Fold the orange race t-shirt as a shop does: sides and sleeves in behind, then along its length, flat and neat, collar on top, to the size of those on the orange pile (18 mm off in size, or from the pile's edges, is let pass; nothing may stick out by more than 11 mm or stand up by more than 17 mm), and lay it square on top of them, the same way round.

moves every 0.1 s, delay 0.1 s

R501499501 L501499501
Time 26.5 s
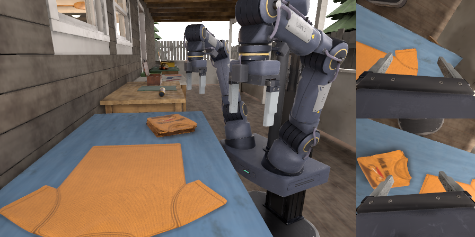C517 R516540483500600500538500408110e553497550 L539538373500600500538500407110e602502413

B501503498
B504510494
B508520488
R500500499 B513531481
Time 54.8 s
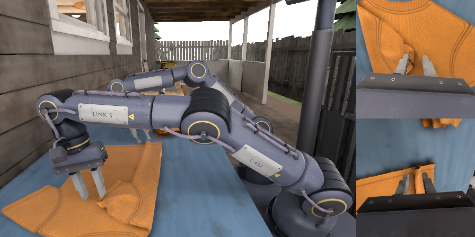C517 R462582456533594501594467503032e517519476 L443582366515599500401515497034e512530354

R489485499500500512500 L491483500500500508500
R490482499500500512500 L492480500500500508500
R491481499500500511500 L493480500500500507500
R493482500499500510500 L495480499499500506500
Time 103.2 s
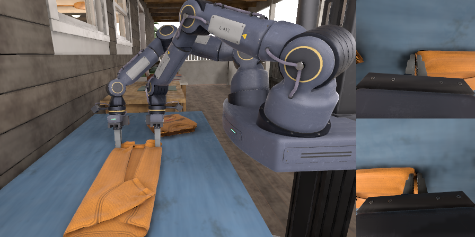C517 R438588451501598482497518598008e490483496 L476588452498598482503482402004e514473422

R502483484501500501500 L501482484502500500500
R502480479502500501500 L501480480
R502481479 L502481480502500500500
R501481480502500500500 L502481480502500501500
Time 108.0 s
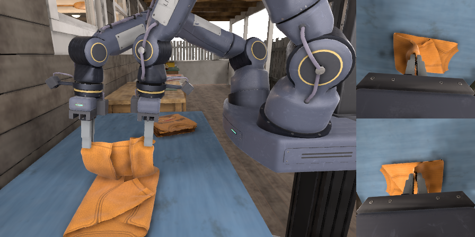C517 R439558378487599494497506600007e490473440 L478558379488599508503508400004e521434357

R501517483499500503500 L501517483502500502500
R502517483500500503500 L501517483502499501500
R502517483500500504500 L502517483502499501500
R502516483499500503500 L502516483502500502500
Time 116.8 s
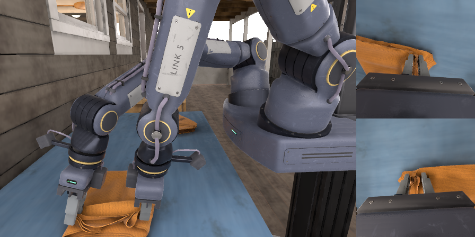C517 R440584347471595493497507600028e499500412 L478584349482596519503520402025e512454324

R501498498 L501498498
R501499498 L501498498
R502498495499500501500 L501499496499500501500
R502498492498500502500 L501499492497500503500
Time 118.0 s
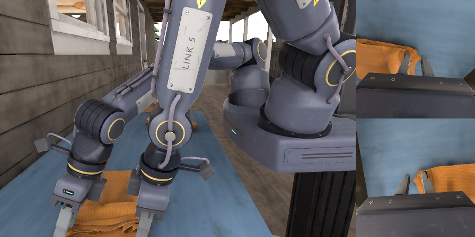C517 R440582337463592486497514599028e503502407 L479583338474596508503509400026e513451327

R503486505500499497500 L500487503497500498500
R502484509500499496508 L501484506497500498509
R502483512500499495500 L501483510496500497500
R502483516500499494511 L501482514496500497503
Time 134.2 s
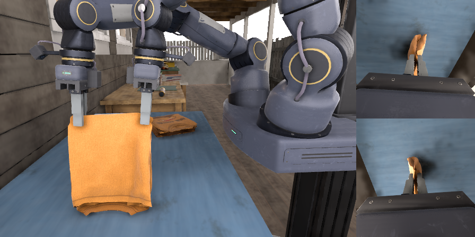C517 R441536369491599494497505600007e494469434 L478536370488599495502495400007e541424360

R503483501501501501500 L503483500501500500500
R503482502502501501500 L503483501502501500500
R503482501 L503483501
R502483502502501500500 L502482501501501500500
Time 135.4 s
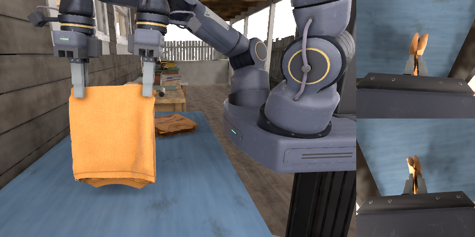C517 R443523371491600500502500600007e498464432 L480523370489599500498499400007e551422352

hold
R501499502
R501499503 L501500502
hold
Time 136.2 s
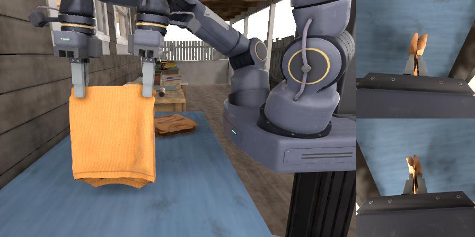C517 R443523371491600500502500600007e498464432 L480523370489599500498499400007e550422352

hold
R502499503500502500500 L503498500501502500500
R503499505500504500500 L504498499501505500500
R504499507500506499500 L504498498500506500500
R505499508500508499500 L504499498500507499500
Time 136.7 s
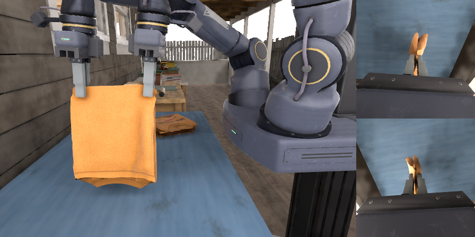C517 R444523372492600501507500600007e498463433 L481523369489599501493500400007e551422350

R506498509500509499500 L505499497500509499500
R507498509500509500500 L505498497500510499500
R508498509500510500500 L506498496500511499500
R508497510500512499500 L506498496500511499500
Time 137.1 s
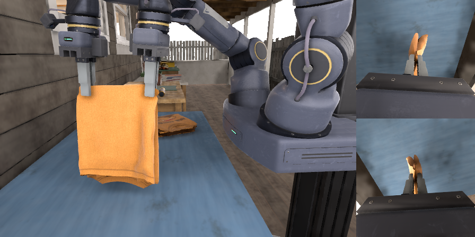C517 R446522375492600501520500598007e498459437 L483522368491600502479500402007e552422348

R509498511500513499500 L506498496500512499500
R510498512500513499500 L505498495499513499500
R511498512500514499500 L505498495499514499500
R511498513500515499500 L505498494499515499500
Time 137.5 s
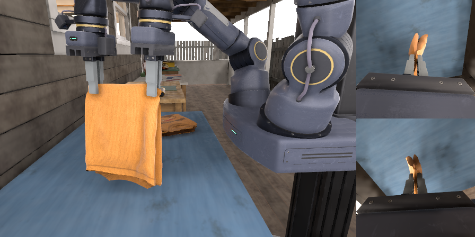C517 R450522380495600503540500591007e500455441 L485522365493600503460500409007e553422346

R513498512499515499500 L505498494500515499500
R514498512499515499500 L504498494500515499500
R515497512500516499500 L504498494499516499500
R515498512500517499500 L503498494499517500500
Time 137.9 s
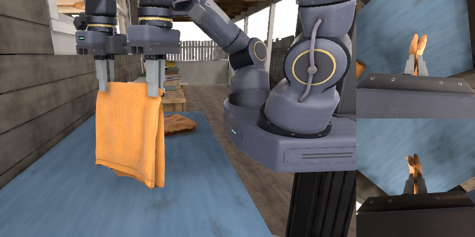C517 R456521385496600503559500580007e502450446 L486521362495600504440500420007e554422344

R517498512500518500500 L503498494499518500500
R518498511499518500500 L503498494499518499500
R518497510499517499500 L502498494499517499500
R519498510499518499500 L501498494499518499500
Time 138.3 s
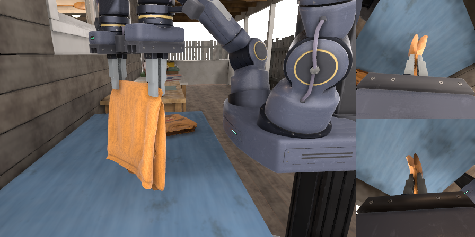C517 R462521388497600503576500565007e506445450 L486521360497600504424500435007e555423343

R520498509500519499500 L501498495499519499500
R521498509500519500500 L501498495499519500500
R521498508499519500500e509489510 L500498495499518500500
R522498507499519499500 L500498496499519500500
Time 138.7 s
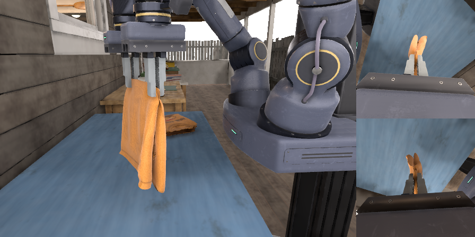C517 R471520391498600502592501540007e511439454 L486520357499600503408500460006e554423342

R522498506499518499500 L499499497499519500500
R523498505500519500500 L499499497499519500500
R523498503500519500500 L499498497499518500500
R523498502499519500500 L499498498499519500500
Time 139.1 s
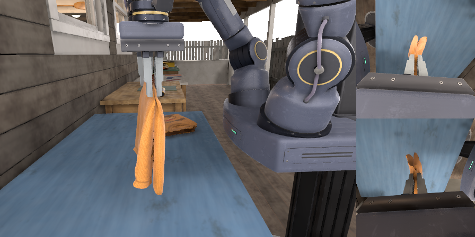C517 R480520392500600502599500514007e516435456 L485520355499600502401500486006e553423342

R522499502499518500500 L499499499499519500500
R522499501500518500500 L499499499499518500500
R523499499500519499500 L499498499499518500500
R522499498499518500500 L499498500500518500500
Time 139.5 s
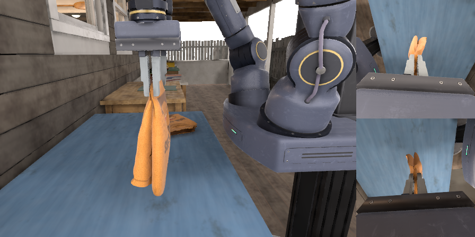C517 R488520392500600501600500491007e521431456 L484520355500600501400500509006e552423342

R522498498499517500500 L499499501500518500500
R521498497500517500500 L499499501500517500500
R520499496500517500500 L500499502499516500500
R519499496500516500500 L500499502499516501500
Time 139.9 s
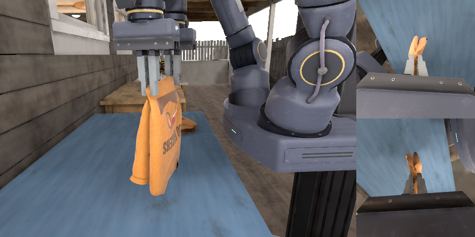C517 R496520390500600501594500467007e526429455 L484520355501600501406500533006e551424342

R519499495500515500500 L500499503500516501500
R518499495499515500500 L500498503500515500500
R516499494499514500500 L501499503500514500500
R516499495500514500500 L501499503500513500500
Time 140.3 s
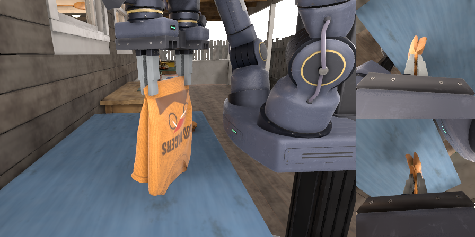C517 R504519387500600500584500446007e530427453 L484520356500600501416500555006e551424341

R515499494500513500500 L501499503500512500500
R514499494500512500500 L501499503499512500500
R512499495500511500500 L501499503499511501500
R512499495500510500500 L502499503500510500500
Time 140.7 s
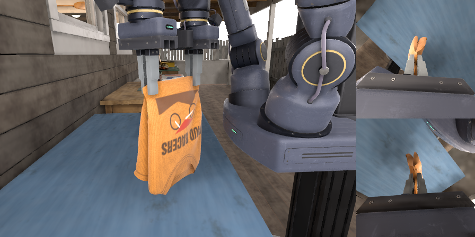C517 R508519385500600500575500434007e533426451 L484519357500600500425500566006e551424341

R510499495500509500500 L502499503500509500500
R509500495500508500500 L501499503500508500500
R507500497500507500500 L501499502500507500500
R507499498499505500500 L501499502500506500500
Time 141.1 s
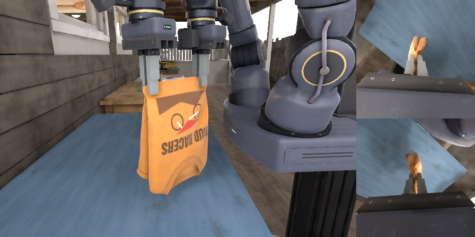C517 R512519383500600500566500425007e535426449 L484519357501600500434500575006e551424341

R505499499499503500500
hold
hold
hold
B500498499
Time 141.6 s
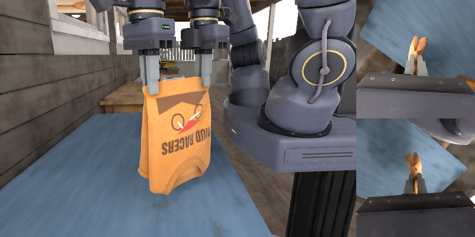C517 R513519382500600500565500424007e535426449 L484519358501600500435500576006e551424341

B501492496
B501481492
L501499503 B502469487
B502459482
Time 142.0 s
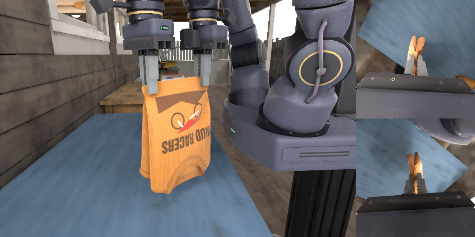C517 R512519388500600500564500423007e535426457 L482520364501600500436500577006e548424349

R501499502 B502450477
B502442474
B502435471
B502432470
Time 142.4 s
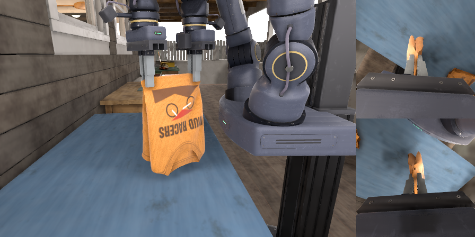C517 R509519414500600500558500419007e537426483 L478519392501600500442500581006e543424374

B502429468
B503430468
B503433470
B503436472
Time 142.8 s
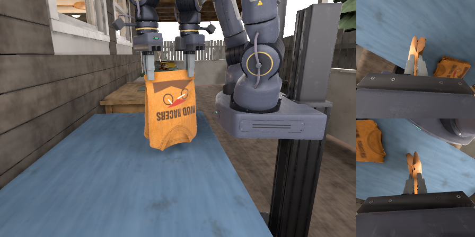C517 R507519454500600500550500413007e542426515 L475519435501600500450500587006e538424406

B502442474
B502451478
B501459482
B501471487
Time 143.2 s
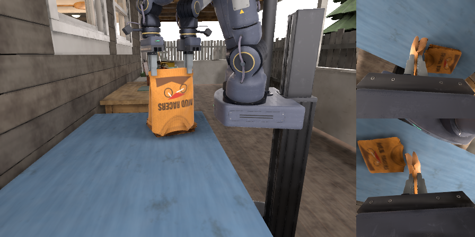C517 R509519478500600499545500411007e547426538 L475519461501600500455501589006e536424430

B501482492
hold
hold
hold
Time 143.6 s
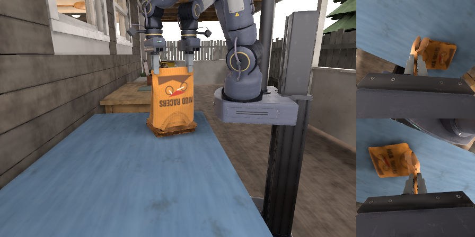C517 R510519485500600499543500410007e549426544 L476519469501600500457501590006e536424435

hold
hold
hold
hold
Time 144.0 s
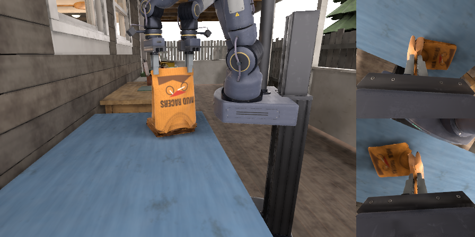C517 R510519485500600500543500410007e549426543 L476519469501600500457500590006e536424435

hold
hold
hold
hold
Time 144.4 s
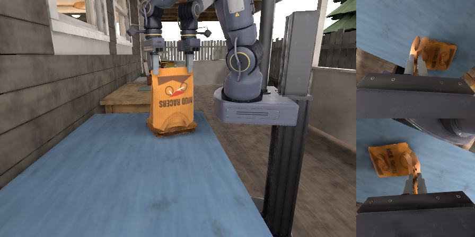C517 R510519485500600500543500410007e549426543 L476519469501600500457500590006e536424435

hold
hold
hold
hold
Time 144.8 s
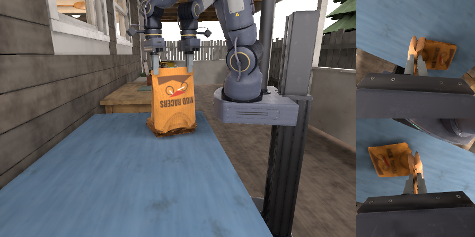C517 R510519485500600500543500410007e549426543 L476519469501600500457500590006e536424435

hold
hold
hold
hold
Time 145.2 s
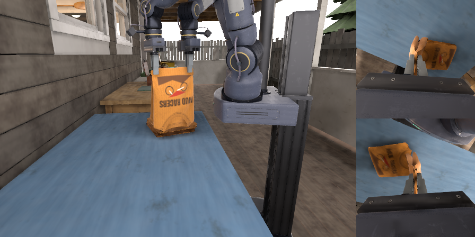C517 R510519485500600500543500410007e549426543 L476519469501600500457500590006e536424435

hold
hold
hold
R504500494 L504499495
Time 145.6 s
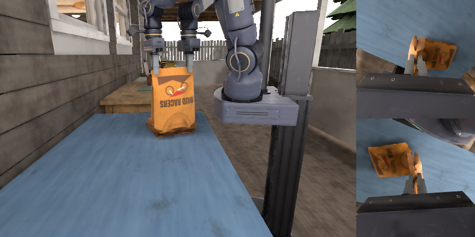C517 R510519485500600500543500410007e549426543 L476519469501600500457500590006e536424435

R507500488 L507500488500500501500
R510501485 L509501485
R510502485500501500500 L509502486
R508503487 L508502487
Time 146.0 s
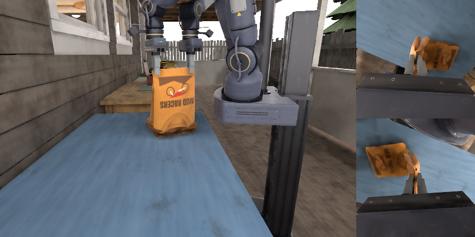C517 R512520479500600500543500410007e548426540 L478520463500600500457500590006e540424432

R507503487 L508503487
R507503488 L508503488
R508503489 L508503489500501500500
R508504490 L507503490
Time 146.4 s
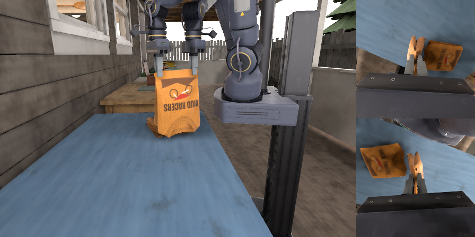C517 R514521474500600500542500409007e548427535 L481522458500600500457500590006e543424430

R507504491 L506504490
R506505491 L506505490
R507505490 L507505490
R507506490 L506506491
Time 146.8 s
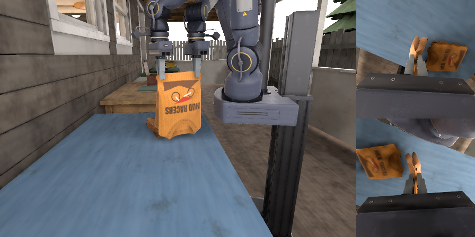C517 R516524470500600500542500409007e547428532 L483524454500600500458500591006e545424428

R506507492 L506507492
R505509494 L505508494
R504509497 L504509497
R504510503 L504510502499500500500
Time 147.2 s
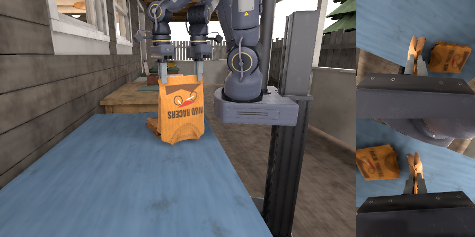C517 R518528466500600500543500410007e546430528 L484528450500600500458500591006e545424428

R504511508499500500500 L504511507
R503512513 L503511513499500500500
R503511515498501499500 L503511516498500499500
R503512517 L503511518
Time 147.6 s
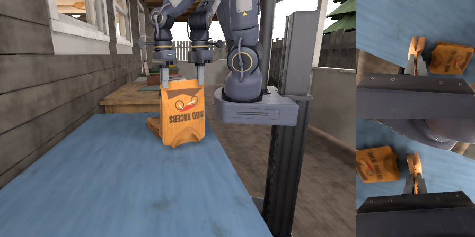C517 R519532470500600499543499410007e546430530 L485532454500600499457501590006e540424431

R502511518 L502511518
R502511519499500500500 L502511518499501500500
R502510520498500499500 L502510519
R501509520 L501509519498500499500
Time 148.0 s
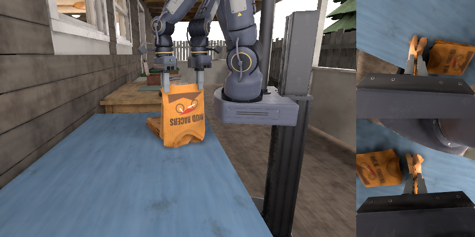C517 R520537477501600497542497409007e545429534 L486537461501600497458503591006e534424435

R500506518 L500506519
R500504517499500500500 L499504518
R500502516 L499501516499500500500
R499501516499500499500 L499501515
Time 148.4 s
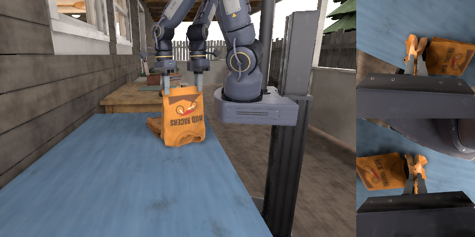C517 R520540485502600495542495410007e545428539 L486540469502600495457506590006e529425440

R498500515498500499500 L499500515499500500500
R498500515 L498500515499501499500
R497500514 L497500515
R496500514499500500500 L496500514498500499500
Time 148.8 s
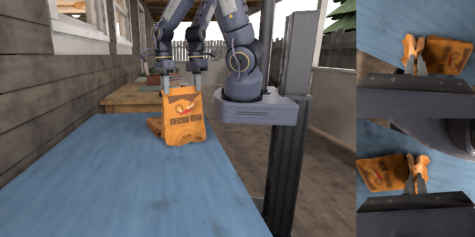C517 R519540490503600493542492410007e545428544 L485540474503600494458507590006e526426444

R496500514 L496500513
R496500514499501499500 L495500513499500500500
R495500513499501499500 L495500513499501500500
R495500513498500499500 L495500514
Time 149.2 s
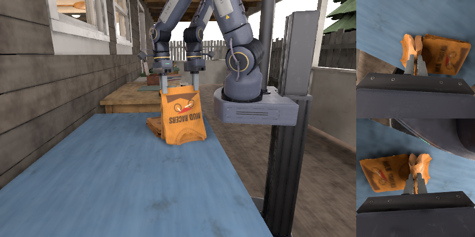C517 R517540495504600492542491410007e544427549 L483540479504600492458509590006e522427449

R495501513 L495500513499500499500
R495502513499500500500 L495501512498500499500
R495503512499500499500 L495503512
R496505512498500499500 L496506512498500500500
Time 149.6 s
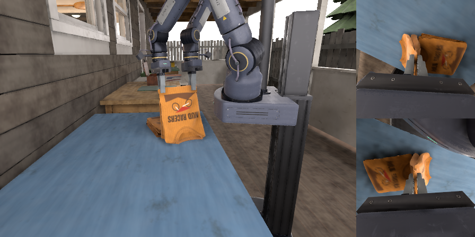C517 R514541501505599490542489410007e543428553 L480541485505599489458512590006e519429453

R496507511498500499500 L496507511498500499500
R496509511498501499500 L496509511498500499500e489507518
R495511511498501499500 L495510511498500499500
R496512511498500499500 L495512511
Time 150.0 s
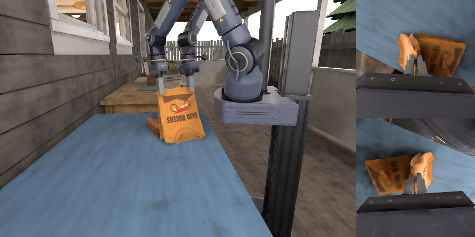C517 R512544505506599487542485410007e540430556 L478544489506599487458515590006e515431460

R496512510498500499500 L496512510498500499500
R498508506 L498508506
L500503502
hold
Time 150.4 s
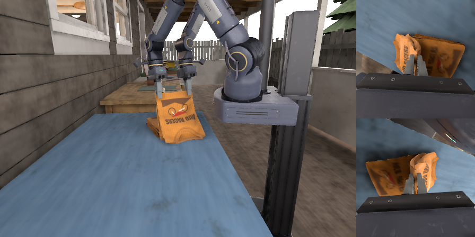C517 R510549509507599485542483411007e538431558 L476549493508598484458517589006e512434464

hold
hold
hold
R499506505498500500500 L498505505499500500500
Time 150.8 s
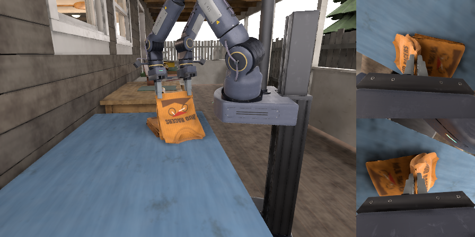C517 R510548508507599485542483411007e538431558 L477549493507599485458517589006e512434464

R496512510497500499500 L496511510497500499500
R495515513496500498500 L495515513496501498500
R495514512496500498500 L495514512496501498500
R496513512496500498500 L496514511496500498500
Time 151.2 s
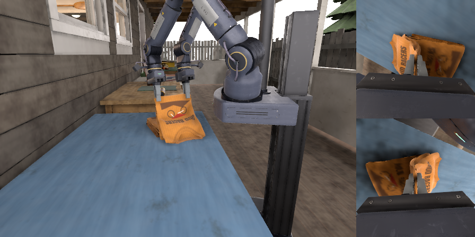C517 R508554513509598480542478412007e533435562 L474554497509598480459522589006e507439471

R496513512496500498500 L496513512496500498500
R495513512496501498500 L495513512496500498500
R495514512496501498500 L495514512496500498500
R495513512496500498500 L496514511496500498500
